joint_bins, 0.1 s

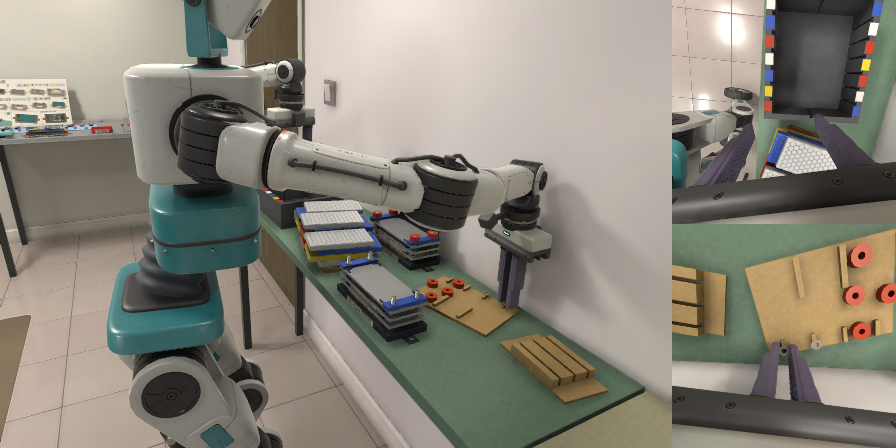R joints 79 29 -86 60 -100 81 -150, 609 -238 27, 7 0 -100, -2 100 0, 15. L joints 91 85 -76 134 100 -101 -19, 301 335 176, 0 0 -100, 94 35 0, 91. Torso joints 347. Base. Camera 2 -863 500, 32 87 -37, 94 -33 2

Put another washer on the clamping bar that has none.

133 129 129 130 130 133 129 24 128 128 128 128 128 128 128 181 128 128 128 128
